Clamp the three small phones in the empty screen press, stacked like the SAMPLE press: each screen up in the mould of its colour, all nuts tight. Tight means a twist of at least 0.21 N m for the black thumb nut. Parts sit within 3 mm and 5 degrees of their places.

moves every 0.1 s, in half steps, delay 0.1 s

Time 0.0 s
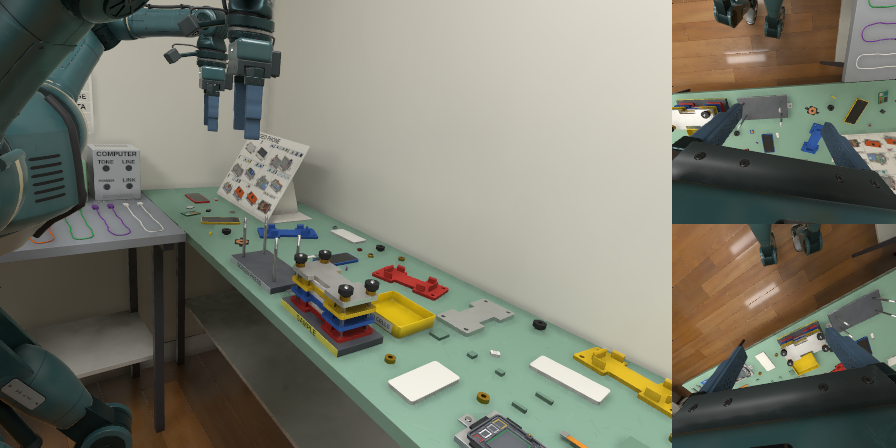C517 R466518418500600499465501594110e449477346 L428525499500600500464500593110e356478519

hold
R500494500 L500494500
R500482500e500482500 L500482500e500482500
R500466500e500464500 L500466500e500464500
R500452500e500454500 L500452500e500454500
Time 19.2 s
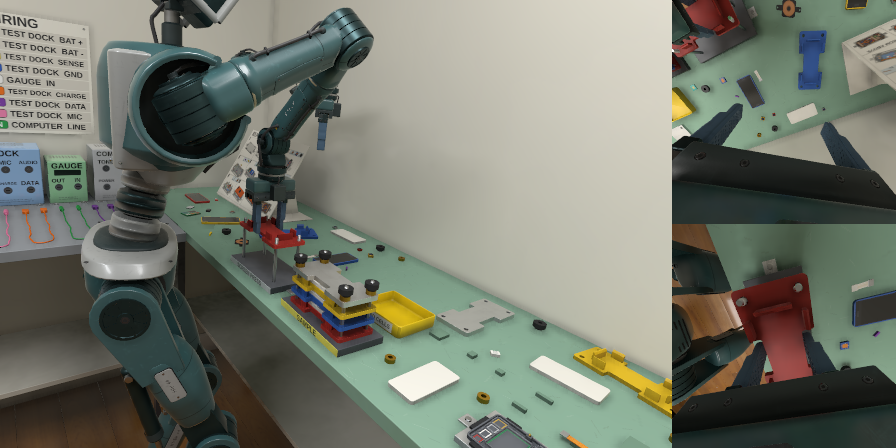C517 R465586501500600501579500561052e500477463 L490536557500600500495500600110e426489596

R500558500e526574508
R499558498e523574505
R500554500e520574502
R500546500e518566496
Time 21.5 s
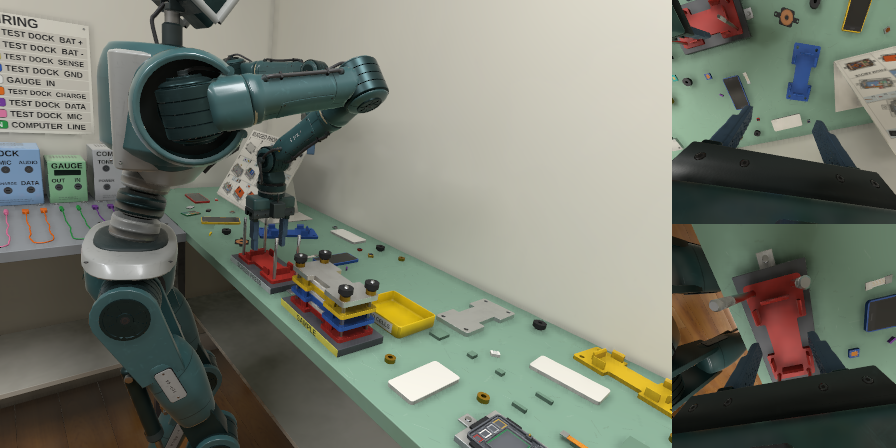C517 R466592500501600501579499561065e510492458 L479542566500600500475500597080e413494602

R551418451e516440404 L401556575498446501500
R561428444e514450392 L401554575498448501500
R568440437e512464380 L401554575501448502500
R571450434e505478378 L403554575501448502500
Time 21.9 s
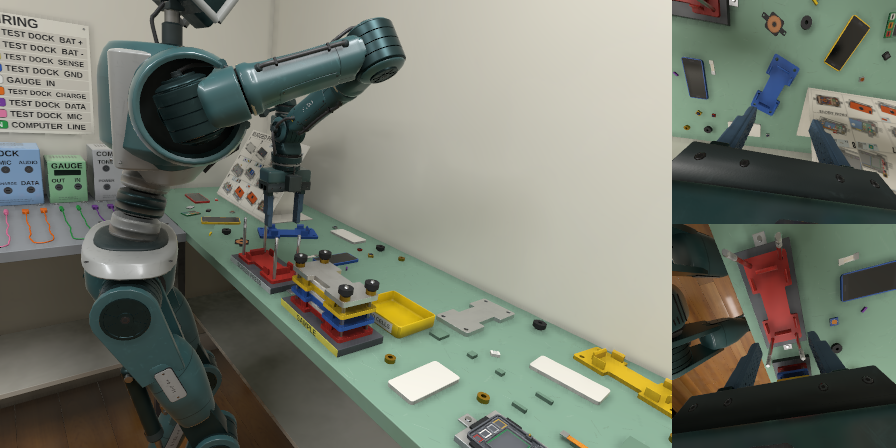C517 R476574490501600501579499561065e513480438 L458554582501600499440501580074e386506603

R574452431e498486374 L403554575501446502500
R574452431e490492375 L401556577502446499500
R574452431e483500379 L401556577502448499500
R574452431e475506386 L401554577501448502500e425534445
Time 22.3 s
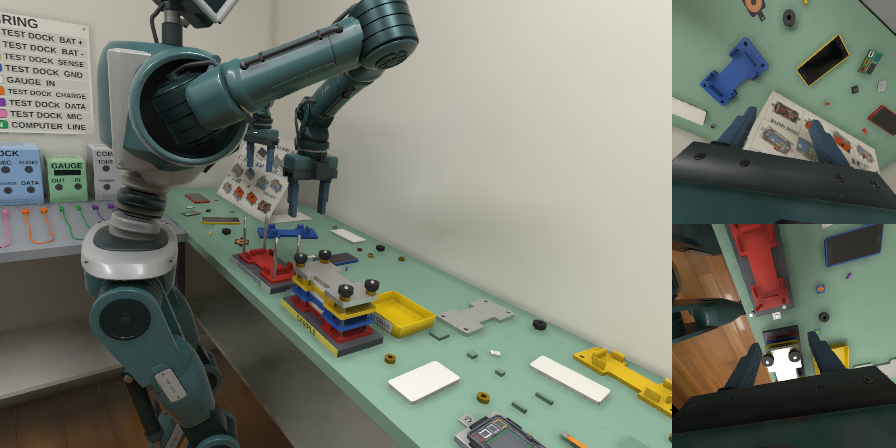C517 R491564476500600501579499561065e513477411 L438566598501600500414501551074e362515595

R576452432e469510394 L401554577501446502500e438528447
R576452432498500501500e466514406 L401556577501446502500e448522452
R576452430e466518417 L401556577501448502500e459514459
R574454431e468520429 L403554577502448499500e470512468
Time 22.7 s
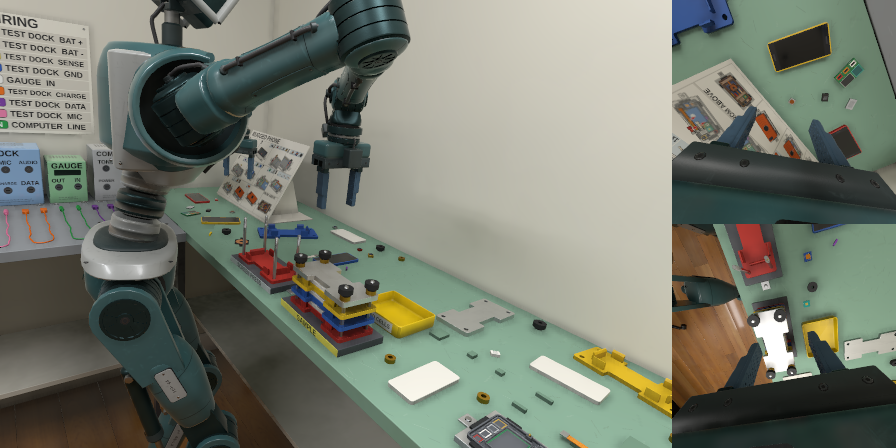C517 R506553462500600501579499561065e506479389 L416578615500600500401500514074e348521584

R575454433e470520441 L403554577502448499500e481510475
R576452432e473518450 L400554580503448501500e489510485
R573454435e477514461 L402556579501448502500e498510494
R566460440e482510472 L404554579500446500500e506510504
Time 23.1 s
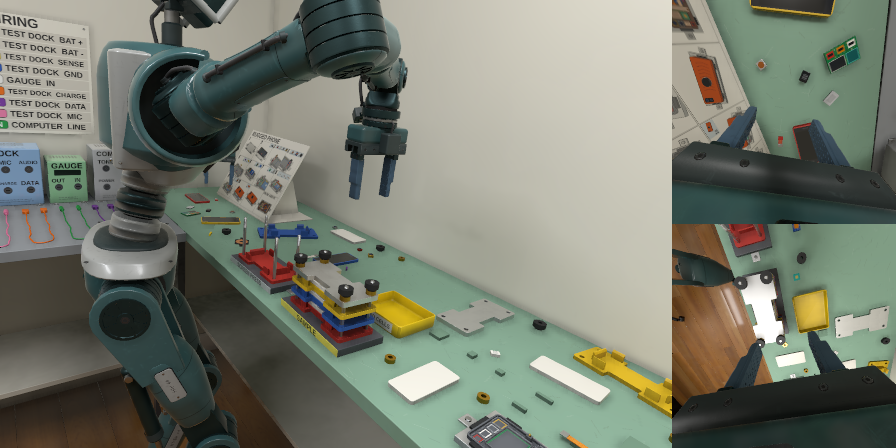C517 R521543447500600501579500561065e500483375 L396590631500600500403500476074e343524579

R549470456 L414548571502452499500e512510511
R532480470 L427542560503462501500e515508512
R518490485 L453536541503474501500
L478528522503486501500
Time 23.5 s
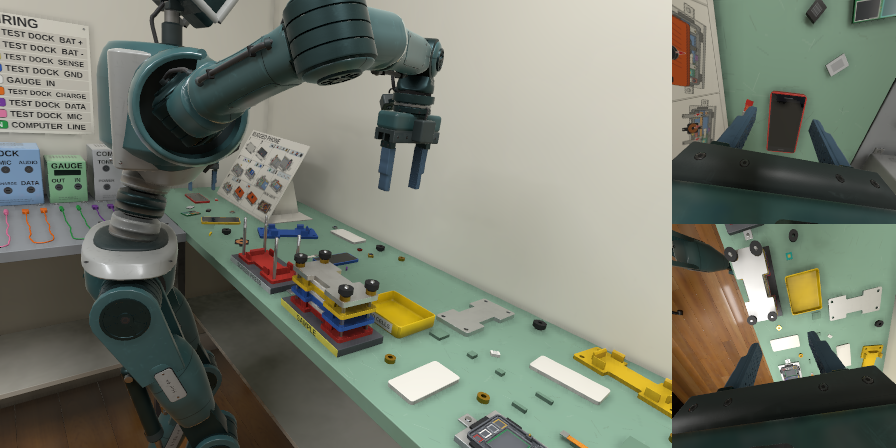C517 R532537437499600500579500561065e497485371 L377600645500600499417500444074e345526580

R502500499 L496516508
hold
hold
L501498502
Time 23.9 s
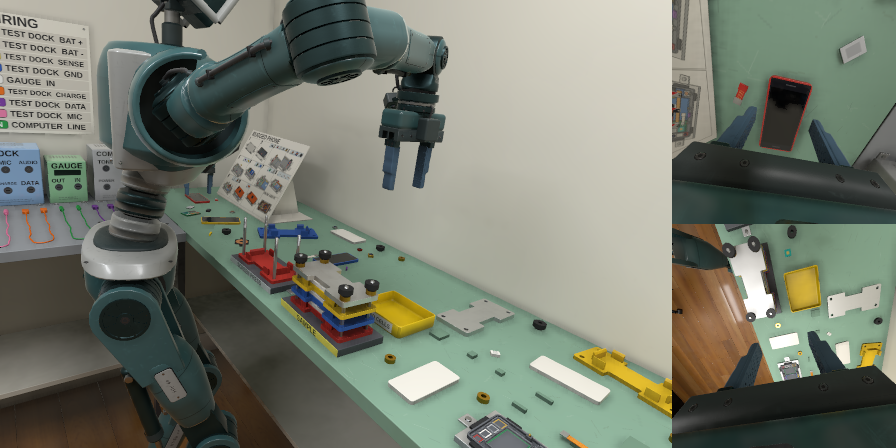C517 R533536437500600500579500561065e497485371 L374605648500600500421500439074e347527582

hold
hold
hold
L499512498499498498500
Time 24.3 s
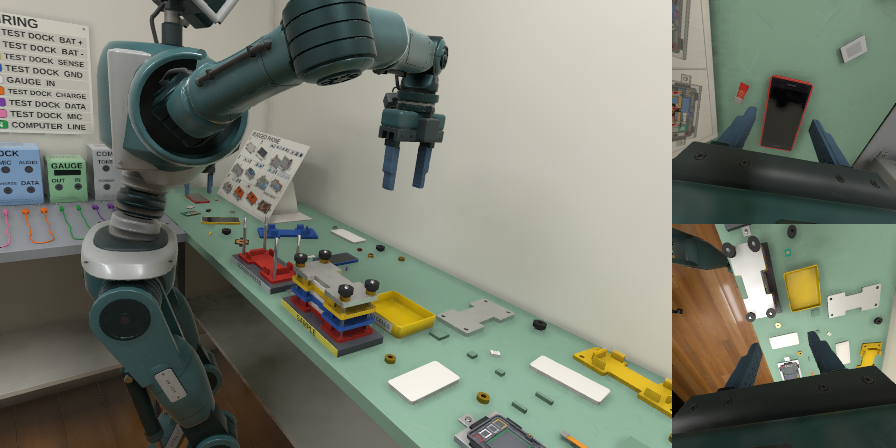C517 R533536437500600500579500561065e497485371 L374604648500600500421500439074e347527582

L499524498
L499528498500498500500
L500522500
L500512500
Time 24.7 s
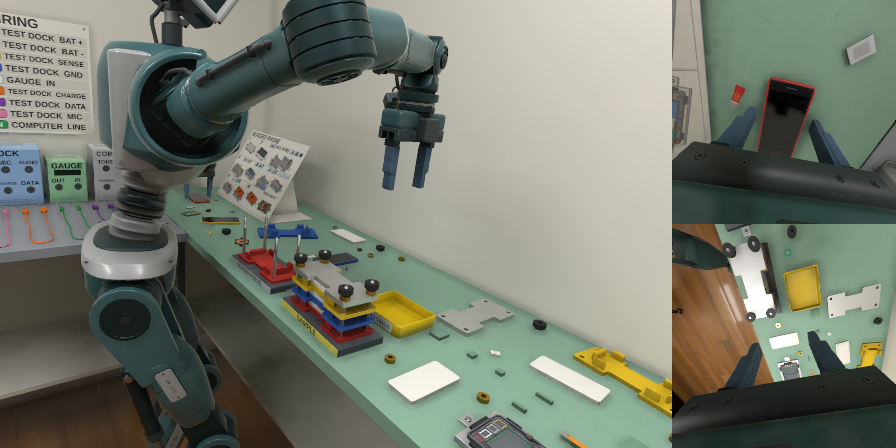C517 R533536437500600500579500561065e497485371 L374609648500600500422500438074e348528583

hold
hold
L500500500500500500460
L500500500500500500460
L500500500500500500460
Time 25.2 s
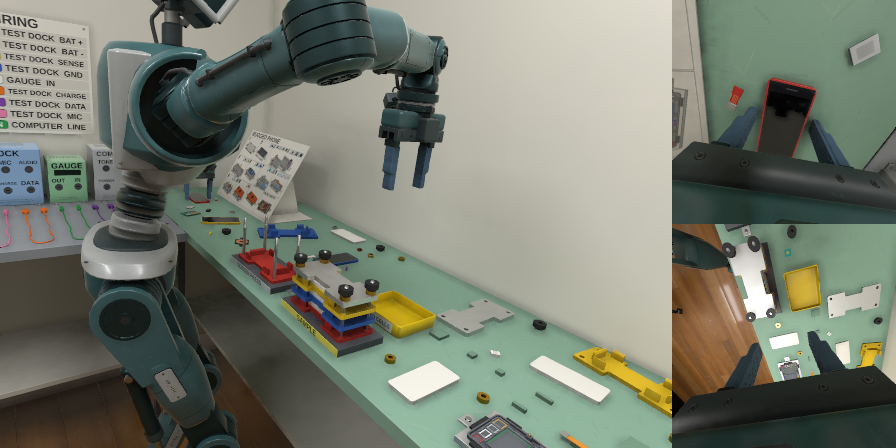C517 R533536437500600500579500561065e497485371 L374610648500600500422500438070e348528583

L500500500500500500460
L500500500500500500490
L500500500500500500490
L500500500500500500490
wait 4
L502476499
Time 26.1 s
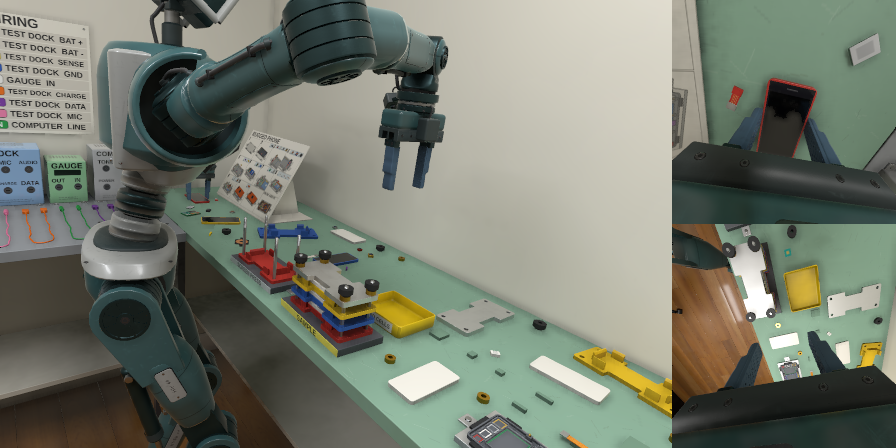C517 R533536437500600500579500561065e497485371 L374610648500600500422500438059e348528583

L503450497500502500500
L516422484500508500500
L532406468500516500500e473486475
L557416445498528501500e474492473
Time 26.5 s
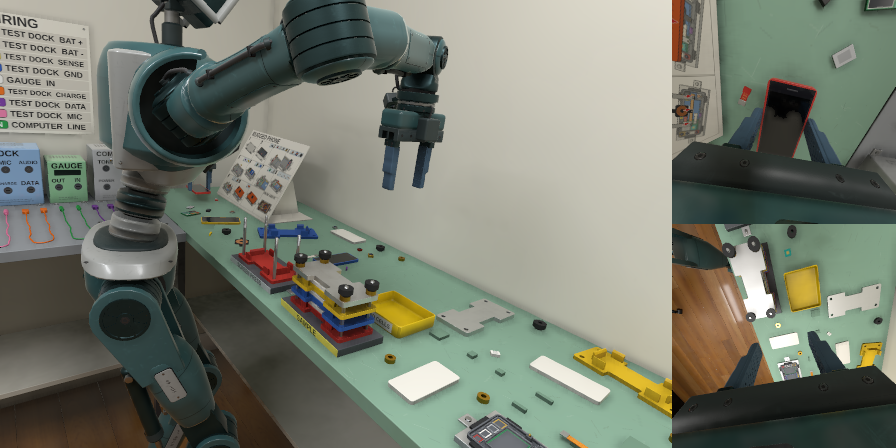C517 R533536437500600500579500561065e497485371 L376598646500600501419501441059e345525581

L578436423498538501500e480494479
L592462410498546501500e487492487
L598476404497550499500e497496497
L599484399497550499500e507494508
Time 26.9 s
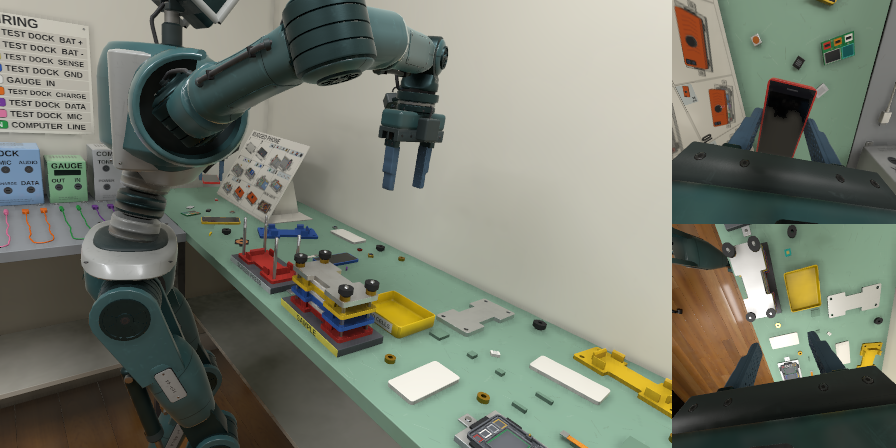C517 R533536437500600500579500561065e497485371 L392586630500600501406500466059e340523576

L603484398499552498500e515490518
L601486399499552498500e525488530
L601486399497552499500e539492542
L600486401498550501500e554488554
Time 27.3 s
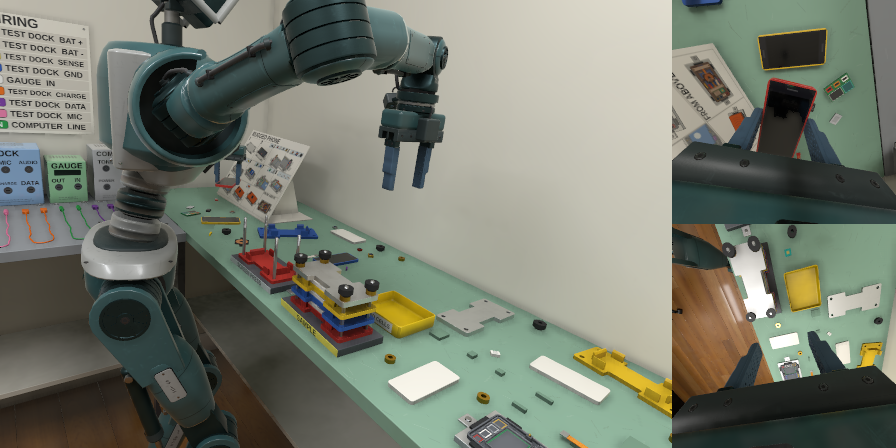C517 R533536437500600500579500561065e497485371 L413582609500600501400500503059e343521579

L600484401498550501500e565480563
L601484399497552499500e586474568
L601484399497552499500
L597484400497552499500
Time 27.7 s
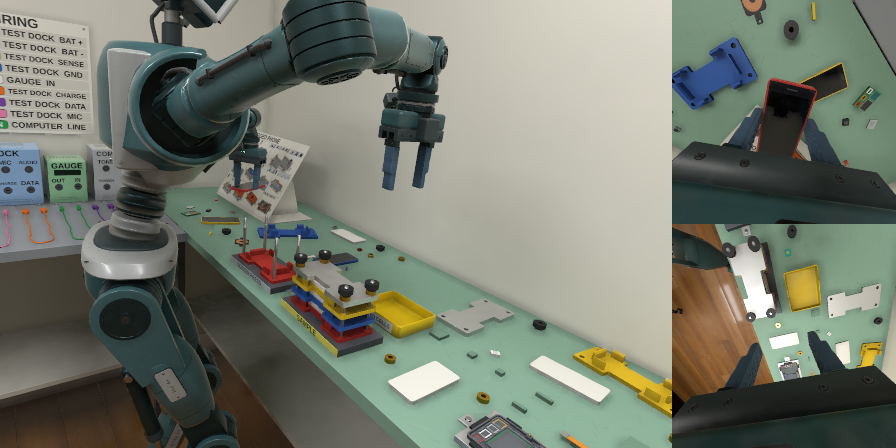C517 R533536437500600500579500561065e497485371 L434579588500600500408500539059e357518592

L592482397498554501500
L586480391499560498500
L578478387499566498500e652454525
L564478382498574501500e656454507
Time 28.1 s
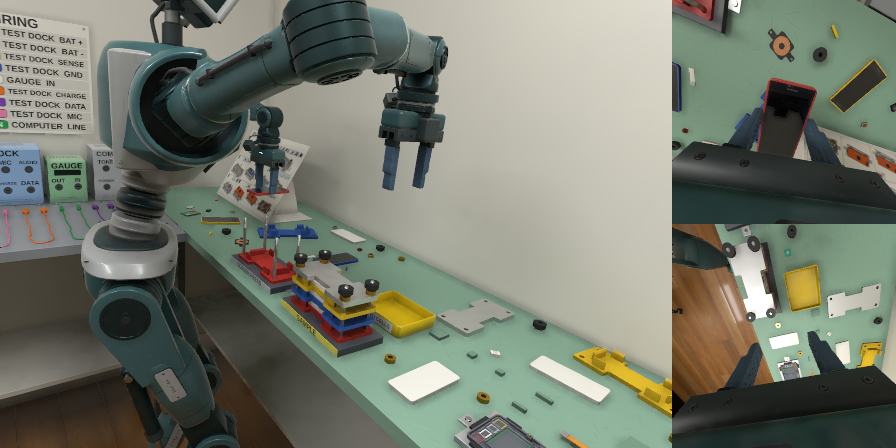C517 R533536437500600500579500561065e497485371 L453575566500600501432500573059e386509603

L551474382498580501500e649456490
L536474382497582499500e635464476
L524474389499580498500e622470468
L512474392500580500500e616470457
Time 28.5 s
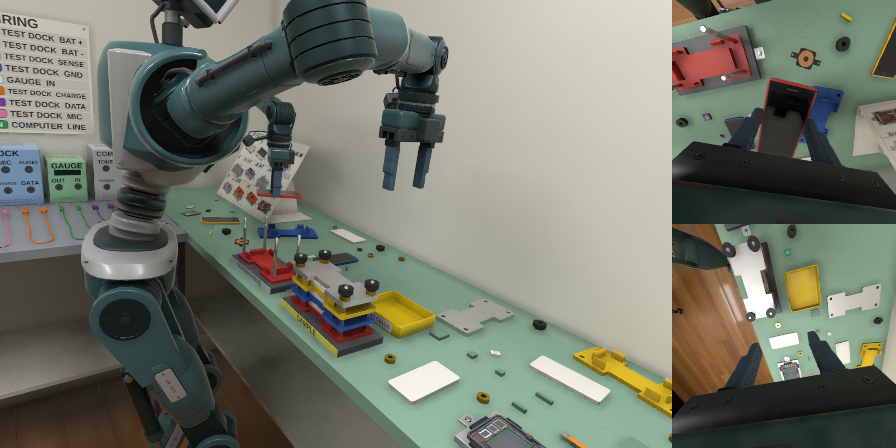C517 R533536437500600500579500561065e497485371 L463570542500600500482500598059e417500602

L506474392500582500500e612472445
L507474394498580501500e604472438
L507480394498580501500e599478431
L506498397498580501500e597492419
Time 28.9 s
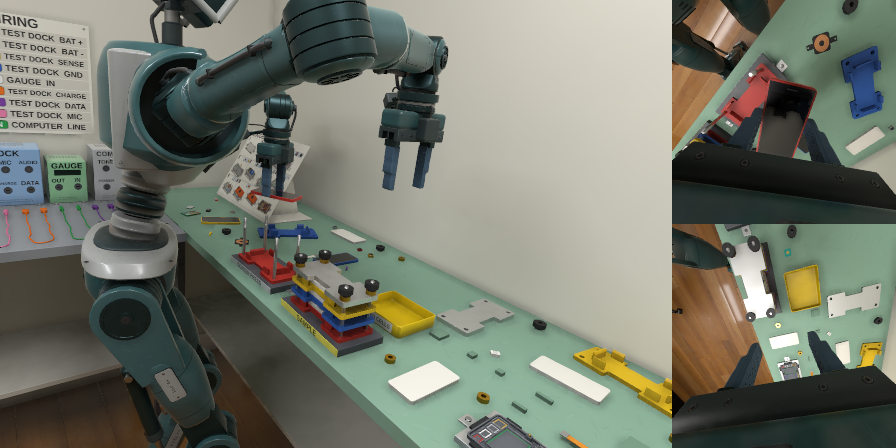C517 R533536437500600500579500561065e497485371 L464565519500600500540500591059e441494591

L503526402500574500500
L504572431499552498500
L502610461497528499500
L499620485497512499500
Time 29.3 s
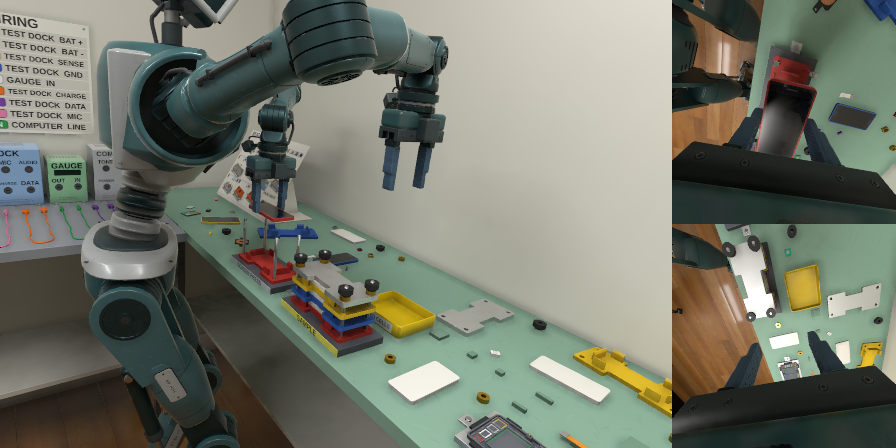C517 R533536437500600500579500561065e497485371 L465574501500600501577500564059e460496574

L499608498
L501578502
L499550503e503528497
L501524502e502510499
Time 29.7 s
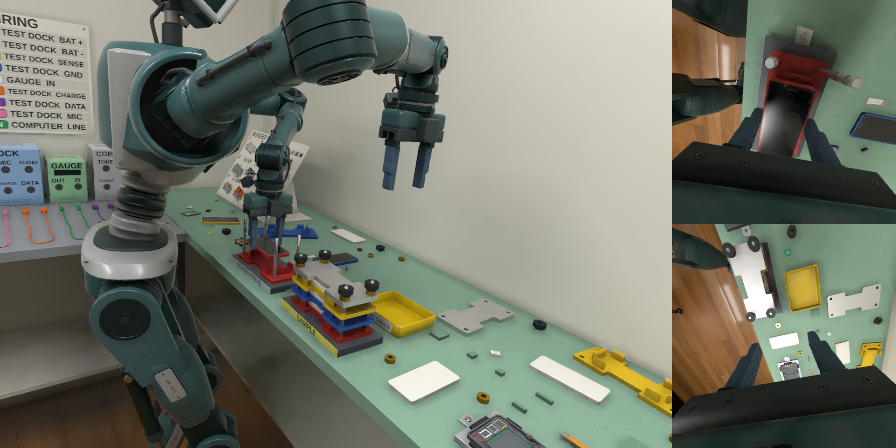C517 R533536437500600500579500561065e497485371 L465595500500600500579500561059e464511570

Le500504500
L500500500
hold
hold
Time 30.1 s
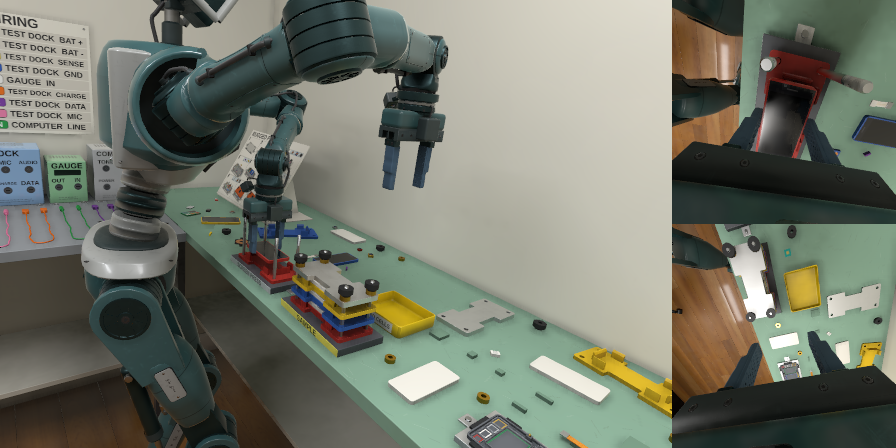C517 R533536437500600500579500561065e497485371 L465597500501600500579499561059e465513569

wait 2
L506510504
L511522507500498500500
L508526506
L503522501
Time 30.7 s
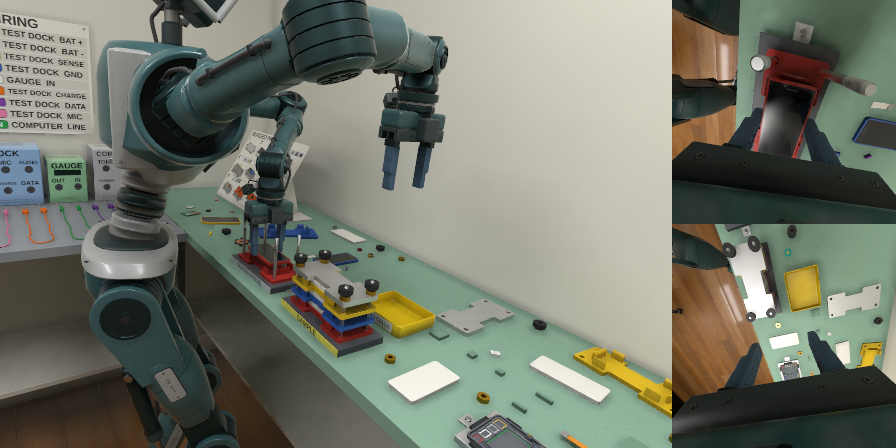C517 R533536437500600500579500561065e497485371 L466599501500600500578500562059e464514570

L500520500
L500518500
L500510500
hold
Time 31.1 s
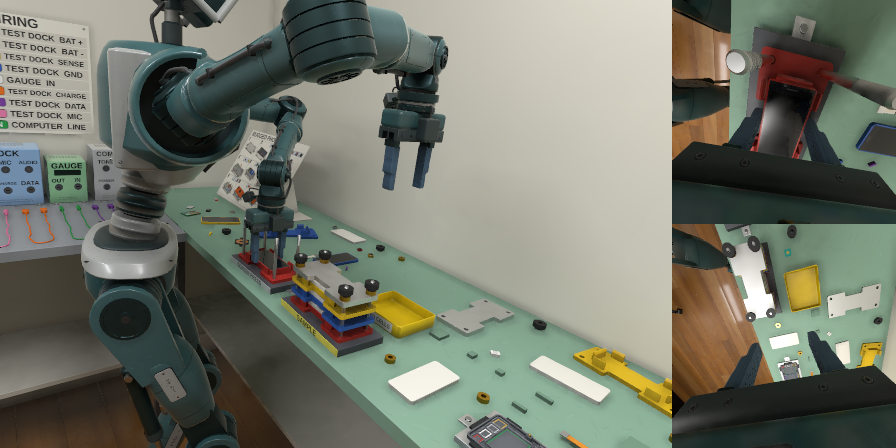C517 R533536437500600500579500561065e497485371 L466603501500600500578499562059e464517569

hold
L500500500500500500514
hold
hold
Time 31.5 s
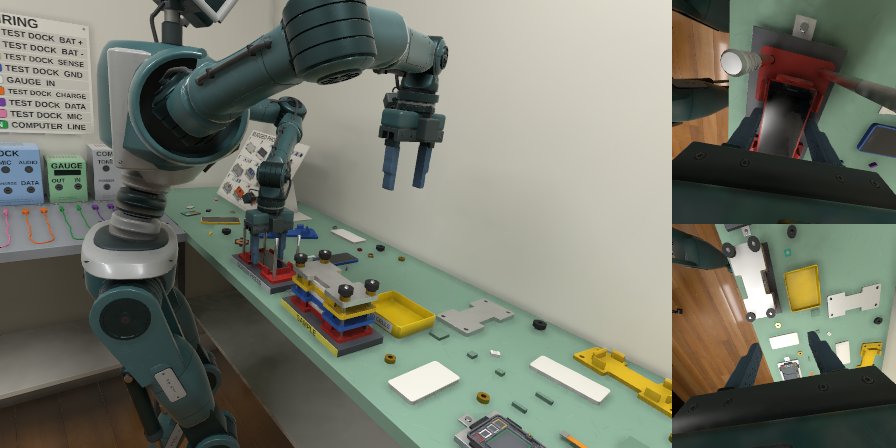C517 R533536437500600500579500561065e497485371 L467604501501600500578499562065e464518569

hold
hold
hold
L501480502
L505462509
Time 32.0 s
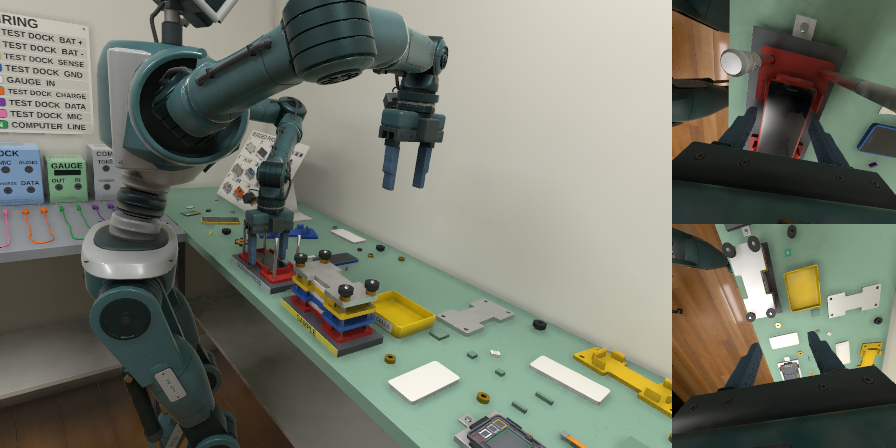C517 R533536437500600500579500561065e497485371 L466604501501600500578499562073e464518569

L520460535e480458530
L537474566
L549488585500498500500
L555498594
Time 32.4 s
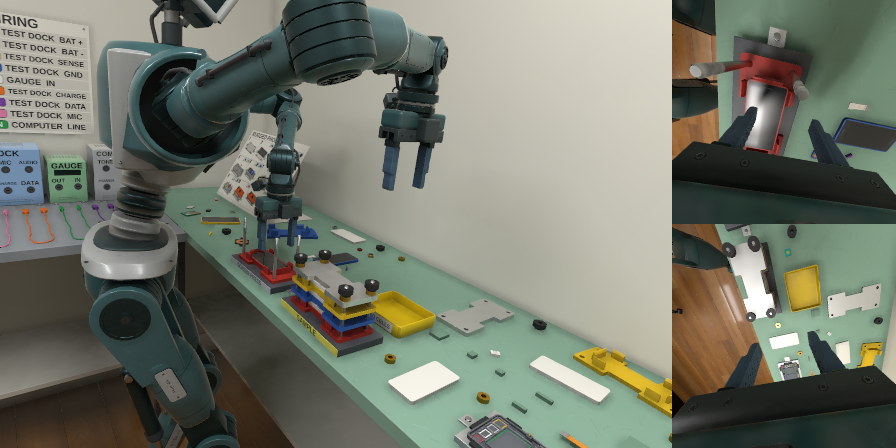C517 R533536437500600500579500561065e497485371 L473596513501600500578500563073e457509579

L555502595
L555500594
L555500594
L555500595502498499500e465494527
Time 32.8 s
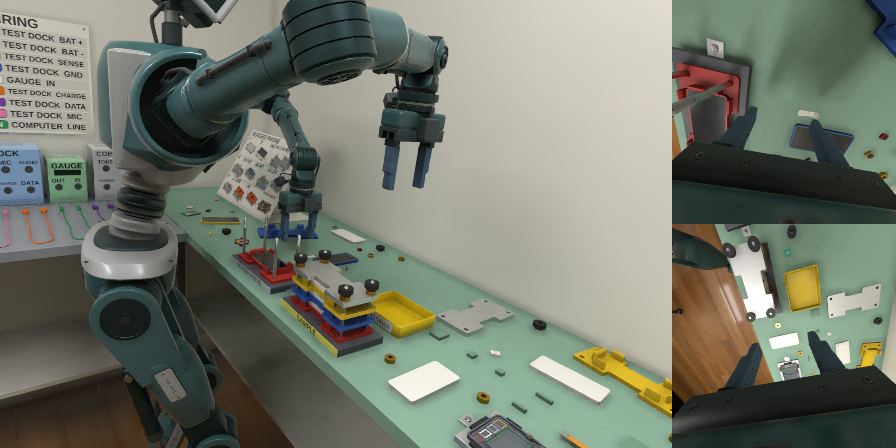C517 R533536437500600500579500561065e497485371 L484596531500600500578500563073e449508587

L555502595e473492520
L555500595
L553502594
L553502596500498500500
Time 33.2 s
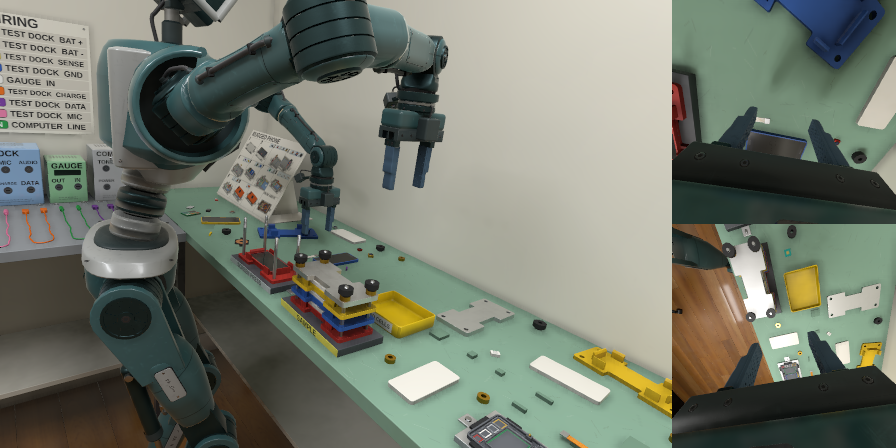C517 R533536437500600500579500561065e497484371 L495596550500600500577500564073e443507591

L555500595
L555500594
L555500594503500501500
L555502594e525512485
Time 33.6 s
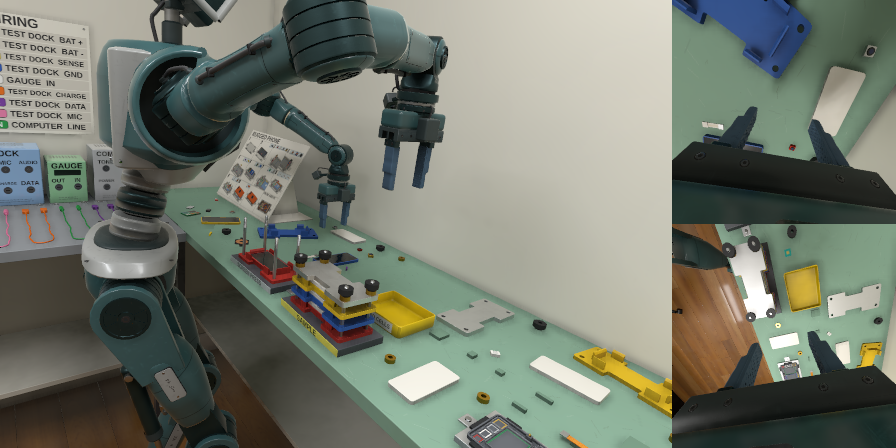C517 R533536437500600500579500561065e497485371 L507596571500600499577501564073e442510592

L546516580502498499500
L538528563
L520536535
L508536512
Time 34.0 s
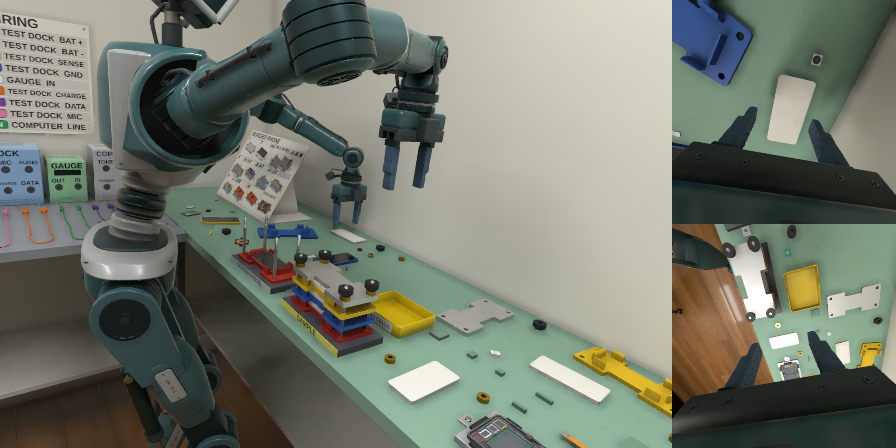C517 R533536437500600500579500561065e497485371 L515600586499600499576501565073e447515589

L502522499
hold
hold
hold
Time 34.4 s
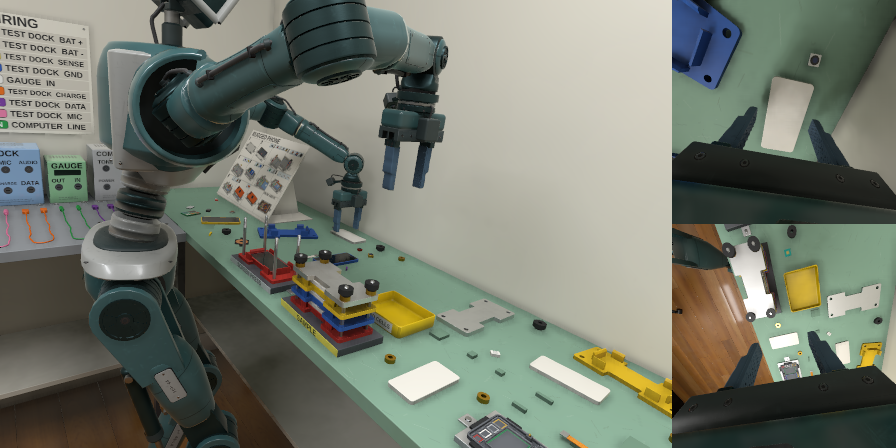C517 R533536437500600500579500561065e497485371 L516604586500600500576500565073e448518587

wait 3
L501512504
L502524506500498500500
L501528504
L500522500
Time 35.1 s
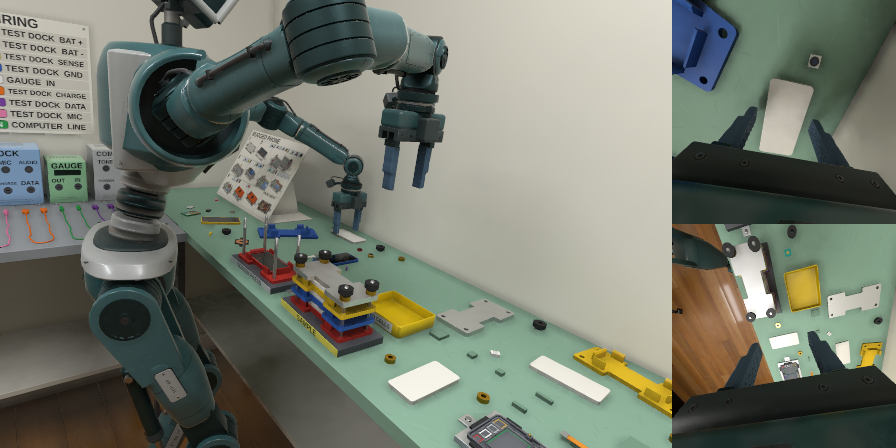C517 R533536437500600500579500561065e497485371 L516607587500600500576500565073e448520587

L500512500
hold
hold
L500500500500500500460
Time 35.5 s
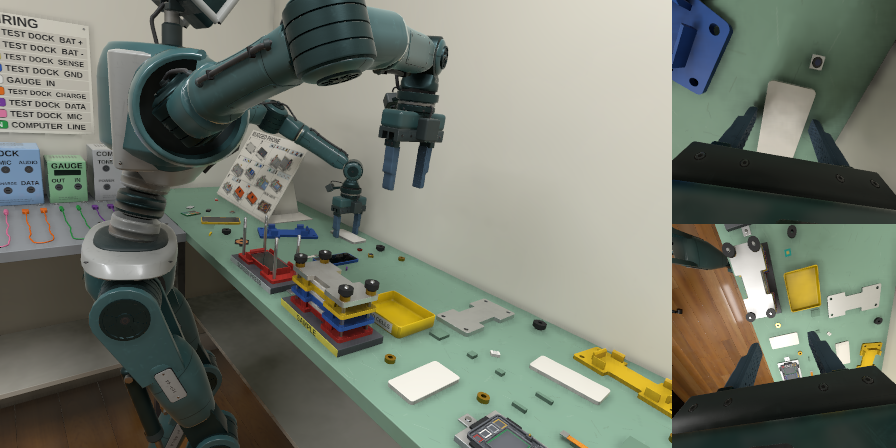C517 R533536437500600500579500561065e497485371 L516610587500600500575500566073e449522586

L500500500500500500460
L500500500500500500460
L500500500500500500460
L500500500500500500490
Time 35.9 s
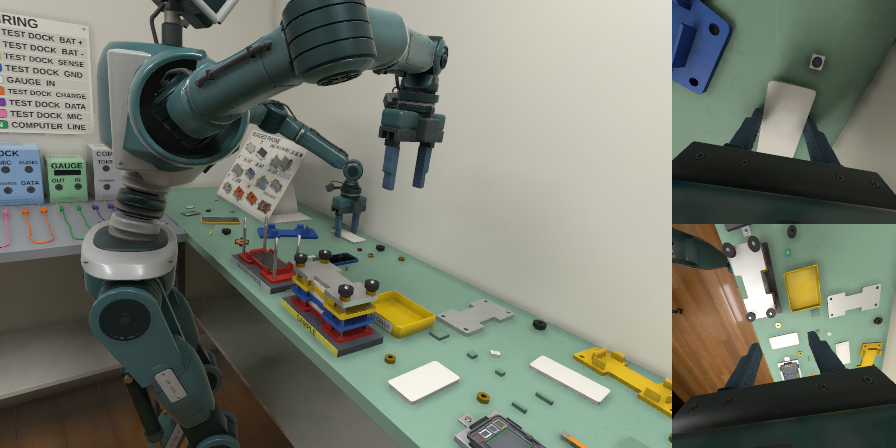C517 R533536437500600500579500561065e497485371 L516610587500600500575500566057e449522586

L500500500500500500490
L500500500500500500490
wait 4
L499480498
L496456495500504500500
L492432482500518500500e485452518
L482424464500536500500e478442522
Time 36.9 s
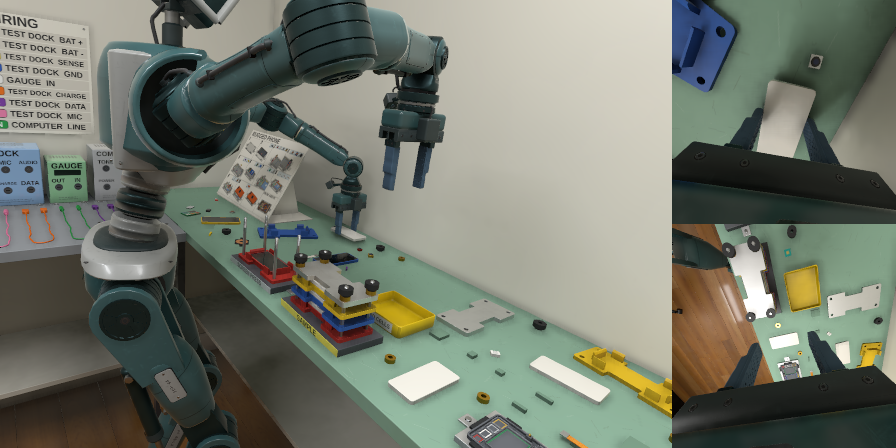C517 R533536437500600500579500561065e497485371 L516605587500600500576500565056e448519587

L473434444500556500500
L464452432501570502500
L463468426499574503500
L462470424498576501500e484476510
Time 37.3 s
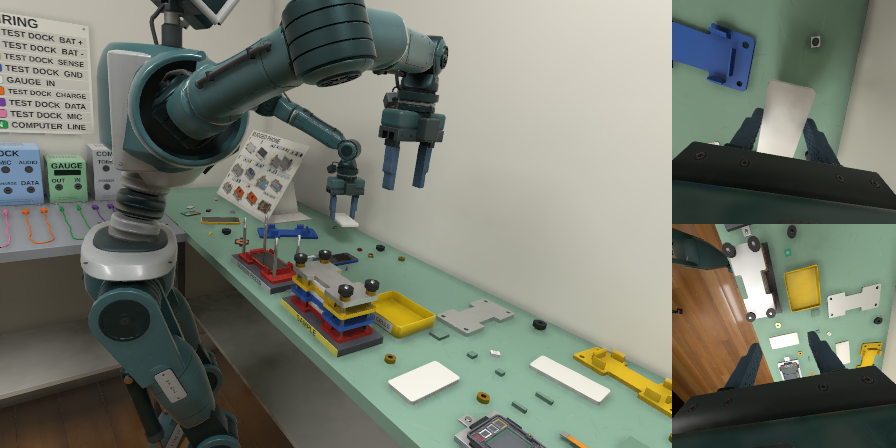C517 R533536437500600500579500561065e497485371 L510592576500600501595500533056e443509592

L461468422498576501500e489476506
L462470424500576500500e497476499
L462472424501576502500
L462468424499576503500
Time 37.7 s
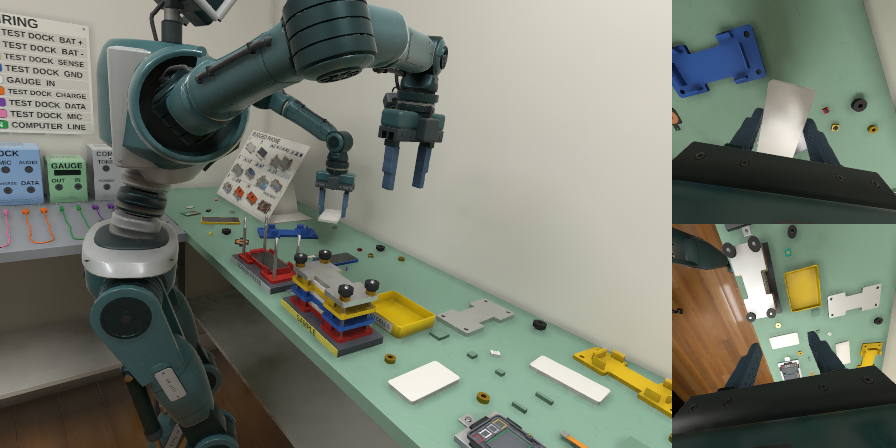C517 R532537437500600500579500561065e497485371 L502586560500600500597500477056e440504593

L464468424498574501500
L462470424498576501500e511478490
L462470424500576500500
L462470424500576500500
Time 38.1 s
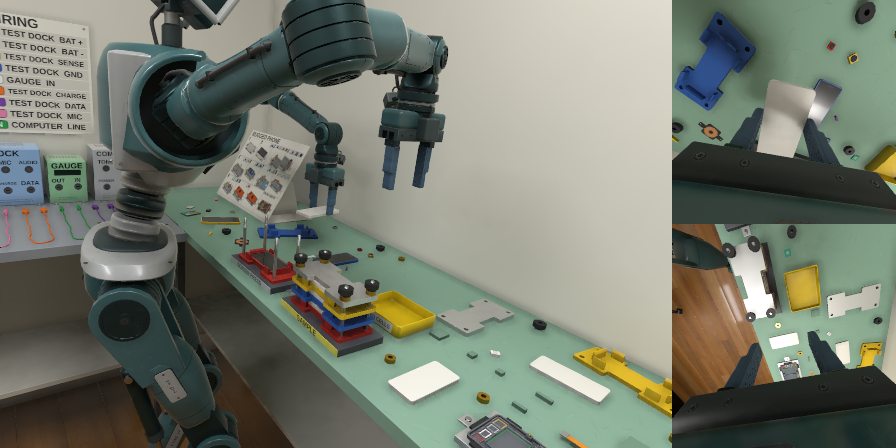C517 R533536437500600500579500561065e497485371 L493578542500600500565500424056e442499591

L462470424500574500500
L463470426499574503500
L462470424499576503500e531484473
L463470426500574500500e532478468
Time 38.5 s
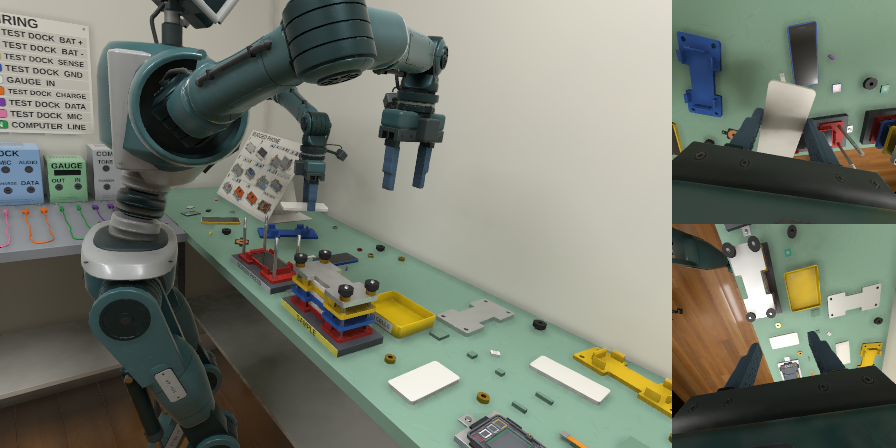C517 R533536437500600500579500561065e497485371 L486573528500600500521500402056e446497588

L463470426500576500500e533478466
L464472425498576501500e534482463
L464478424498574501500
L463490426500572500500
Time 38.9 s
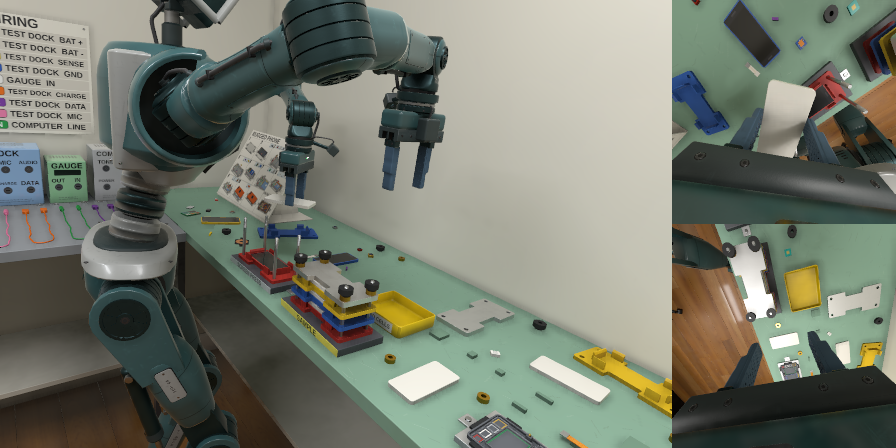C517 R533536437500600500579500561065e497485371 L478567512500600500466500406056e453493580

L465524434500568500500
L471560446498556501500
L483586468498534501500
L493598485498514501500e525558475
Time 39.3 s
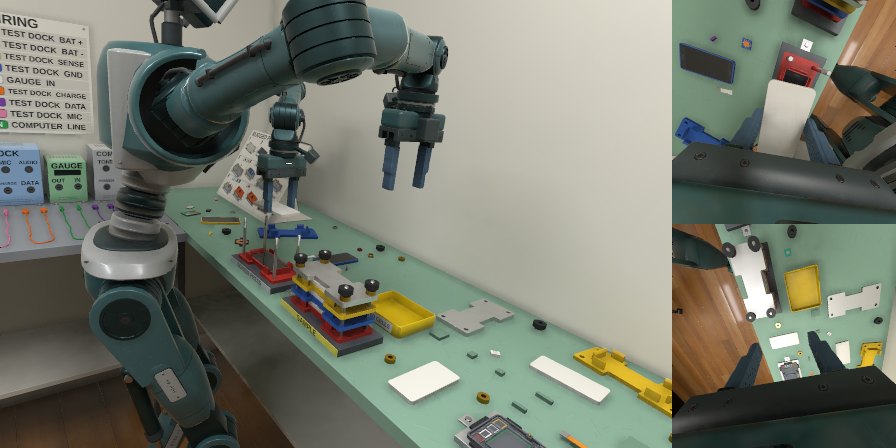C517 R533536437500600500579500561065e497485371 L471571498500600500426500433056e462496570

L496600495e518556484
L497590499e513552487
L500568500
L501546502
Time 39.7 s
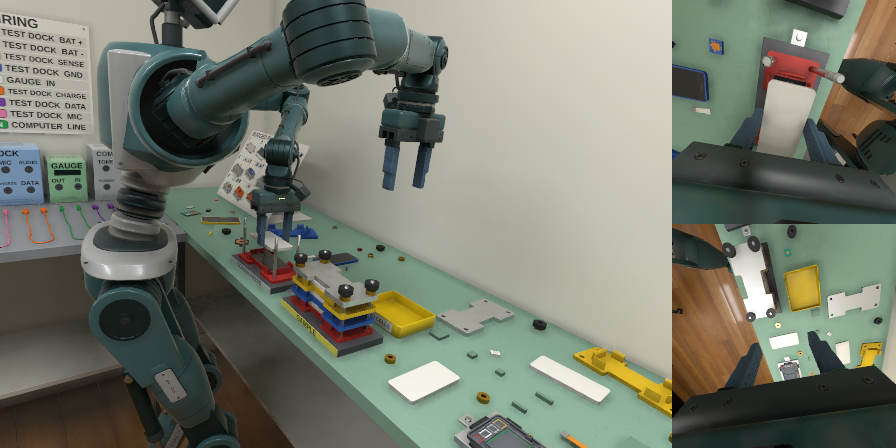C517 R533536437500600500579500561065e497485371 L470594497500600500422500438056e467510565

L500520500
L500506500
hold
hold
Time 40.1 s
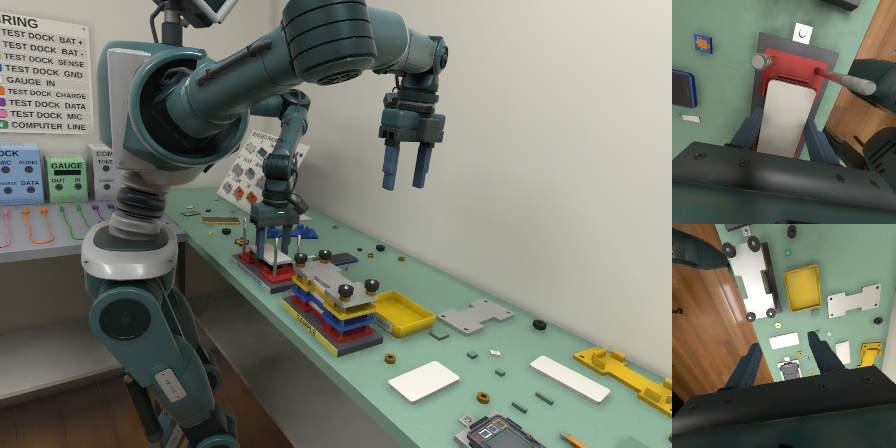C517 R533536437500600500579500561065e497485371 L470598497500600500422500438056e467512565

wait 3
L500508500
L497516499
L497518499
L500514500
L500508500
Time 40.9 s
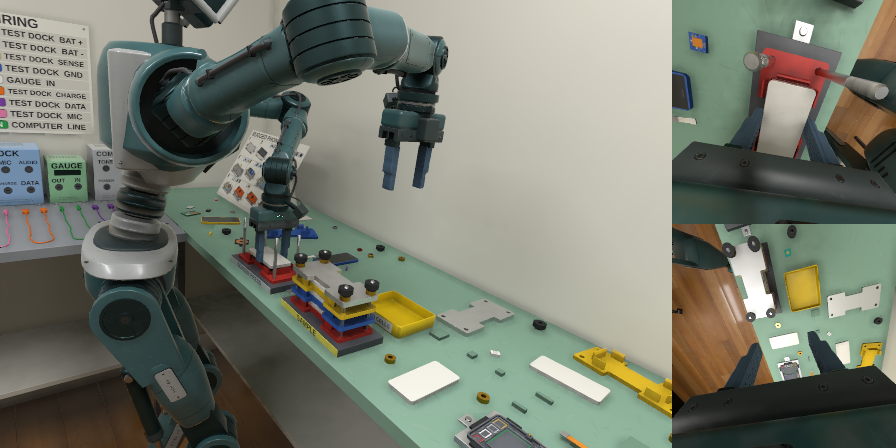C517 R533536437500600500579500561065e497485371 L470601496500600500422500438056e468514564

L500504500
hold
hold
L500500500500500500514
